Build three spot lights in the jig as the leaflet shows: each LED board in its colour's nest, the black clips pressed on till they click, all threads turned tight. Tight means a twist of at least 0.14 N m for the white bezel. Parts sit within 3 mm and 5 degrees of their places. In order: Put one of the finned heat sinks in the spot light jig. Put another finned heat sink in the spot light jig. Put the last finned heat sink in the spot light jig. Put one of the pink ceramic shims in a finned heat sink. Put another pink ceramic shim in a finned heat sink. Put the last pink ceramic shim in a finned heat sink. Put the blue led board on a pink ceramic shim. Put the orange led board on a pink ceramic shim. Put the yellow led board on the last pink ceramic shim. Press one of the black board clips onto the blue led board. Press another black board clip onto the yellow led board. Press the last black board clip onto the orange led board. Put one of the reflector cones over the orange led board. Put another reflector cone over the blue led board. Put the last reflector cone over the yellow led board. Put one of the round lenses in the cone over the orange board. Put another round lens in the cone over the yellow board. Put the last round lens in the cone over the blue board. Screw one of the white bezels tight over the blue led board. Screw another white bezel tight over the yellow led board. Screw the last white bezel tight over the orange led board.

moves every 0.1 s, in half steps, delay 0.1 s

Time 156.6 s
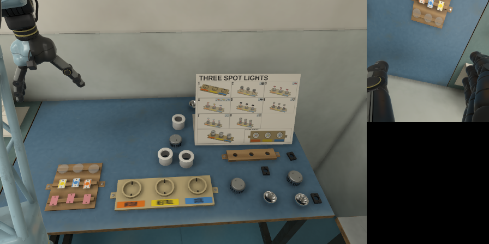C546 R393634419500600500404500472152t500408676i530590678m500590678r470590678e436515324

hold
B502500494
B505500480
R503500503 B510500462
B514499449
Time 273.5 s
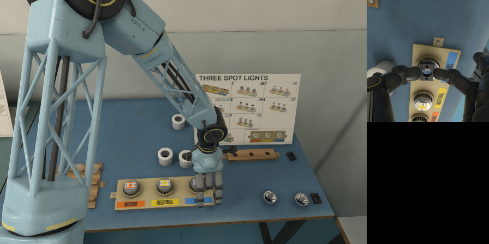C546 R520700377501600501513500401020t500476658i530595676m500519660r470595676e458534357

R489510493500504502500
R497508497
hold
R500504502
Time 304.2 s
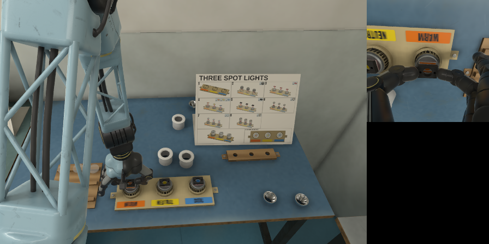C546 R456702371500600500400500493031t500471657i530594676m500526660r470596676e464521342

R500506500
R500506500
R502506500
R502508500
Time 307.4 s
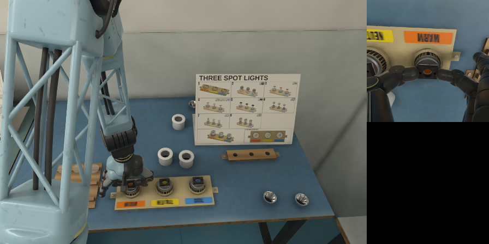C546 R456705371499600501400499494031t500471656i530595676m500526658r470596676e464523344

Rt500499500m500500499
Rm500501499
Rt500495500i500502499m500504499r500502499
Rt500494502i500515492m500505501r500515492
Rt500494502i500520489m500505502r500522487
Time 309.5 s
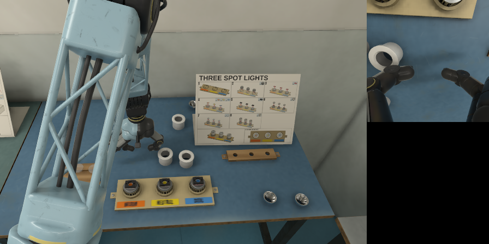C546 R463700410499600500400499493049t500463660i530624657m500535662r470625657e477531350

R517504614
R519504614
R519502612
R519502612
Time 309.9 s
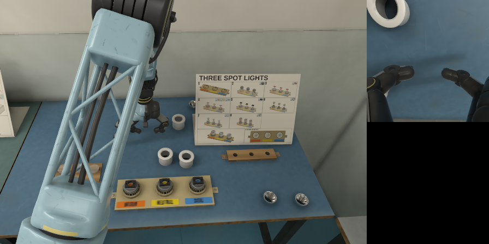C546 R466701434499600500400499493049t500463659i530624657m500535662r470625657e481542359

R521504613
R526506612
R532508609
R539508607
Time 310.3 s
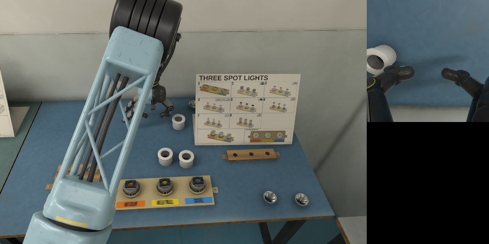C546 R471702457499600499400499493049t500463659i530624657m500535662r470625657e483555369

R551510601
R561512594
R580512576500500498500
R595510559
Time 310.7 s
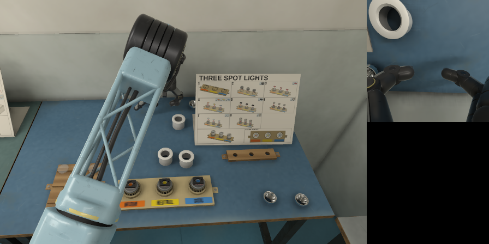C546 R482704477499600499400499493049t500463659i530624657m500535662r470625657e486573377

R606510537
R610508521
R600506511502500499500
R582504508
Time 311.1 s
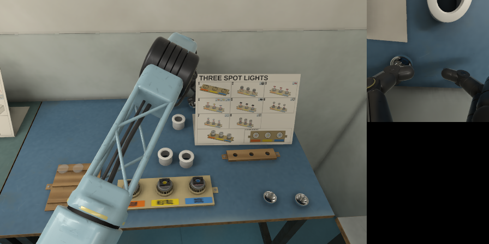C546 R504706484499600499400499492049t500463659i530624658m500535662r470625657e493587380

R559504504
R536502503
R520500501
R510500500
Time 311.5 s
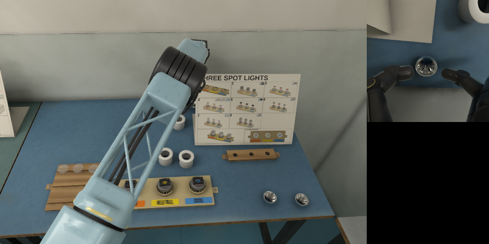C546 R515707485499600500400499492049t500463659i530624658m500535662r470625657e498593380

hold
hold
hold
R496504499
R494512499
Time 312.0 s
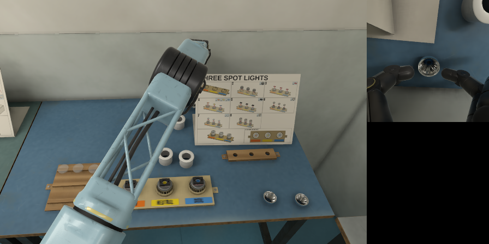C546 R516707485500600500400500492049t500463659i530624658m500535662r470625657e498593380

R496522499
R498526500
R500522500
R500514500
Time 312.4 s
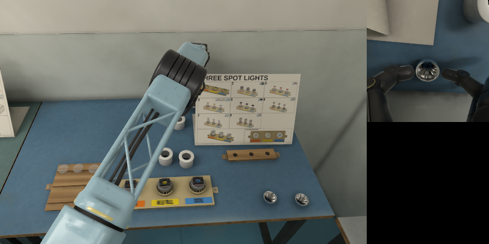C546 R515711485500600500400500492049t500463659i530624658m500535662r470625657e498595380

R500506500
hold
hold
hold
Rt500503498m500497498
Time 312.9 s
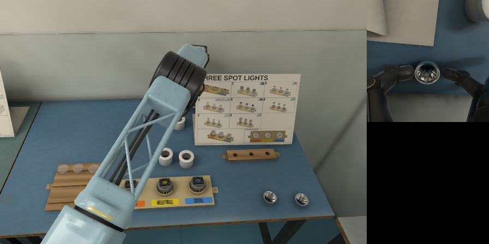C546 R515713485500600500400500492049t500463659i530624658m500535662r470625657e498597381

Rt500505498m500495498
R500500500m500495499
Rm500495500
Rt500498501m500498500
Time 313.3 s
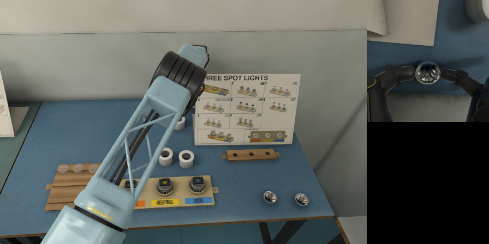C546 R515713485500600500400500492042t500466658i530624658m500532660r470625657e498597381

Rt500499500i500498502m500495498r500496504
Rt500502500i500493505m500493497r500493506
Rt500504499i500490508r500493506
Rt500505498m500494498r500492506
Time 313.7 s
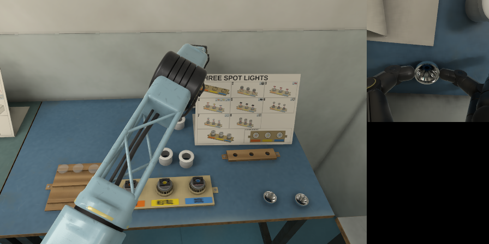C546 R515713485500600500400500492041t500465658i530619661m500530659r470620661e498597381

Ri500492506r500492506
Rt500506497i500492505m500492498r500492506
Rt500506498i500492505r500492505
Ri500492505r500492505
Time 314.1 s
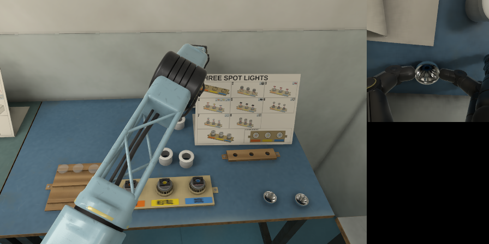C546 R515713485500600500400500492040t500466658i530609669m500530659r470611668e498597381

R500496500i500492505r500492505
R500490500i500492505r500492505
R500482500
R500476500
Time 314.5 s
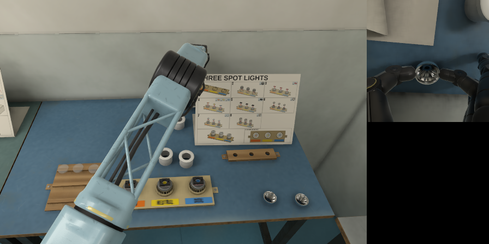C546 R515712485500600500400500492040t500466658i530600674m500530660r470602674e498596381

R488476499
R466478496
R437482495
R411484492
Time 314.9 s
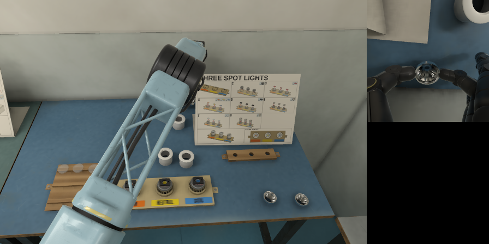C546 R510707485500600500400500492040t500466658i530599675m500530660r470599675e497592380

R394490488
R391490481
R395488466
R404484447
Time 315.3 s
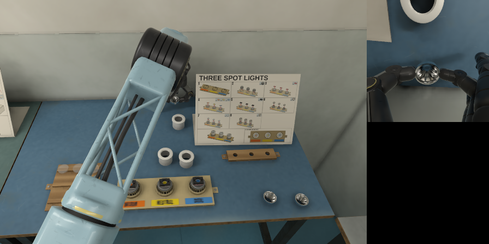C546 R489705482500600500400500493040t500466658i530599675m500530660r470599675e489582380

R417480428
R435478412
R453478400500502502500
R462480396500506502500
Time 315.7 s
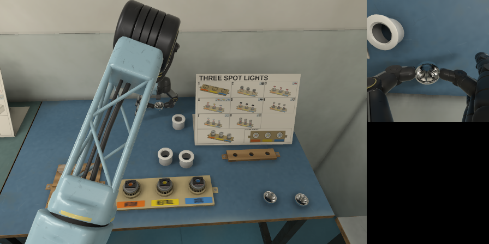C546 R474701466501600501400501493040t500466658i530599675m500530660r470599675e482565374

R468484391498518501500
R472488390498536501500
R478490389498550501500
R481490388498554501500
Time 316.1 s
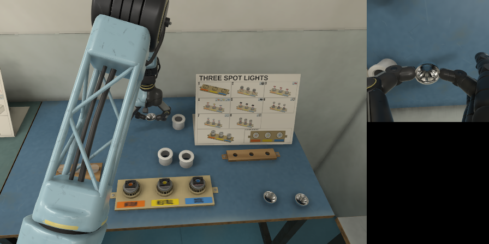C546 R467698444500600501401500511040t500466658i530599675m500530660r470599675e478547364

R483492388498554501500
R483494388498554501500
R483494388498554500500
R483492388498554500500
